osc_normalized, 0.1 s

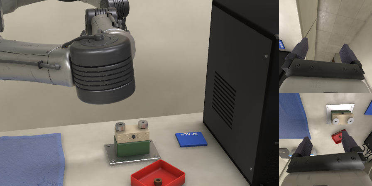R 360 -162 204, 0 0 -100, 99 15 0, 87. L 450 175 161, 0 0 -100, 0 100 0, 94. Camera 223 -1149 650, 21 89 -42, 97 -22 1

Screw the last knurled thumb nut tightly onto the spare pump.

[0.000, 0.000, 0.000, 0.000, 0.000, 0.000, -1.00, 0.000, 0.000, 0.000, 0.000, 0.000, 0.000, -0.99]
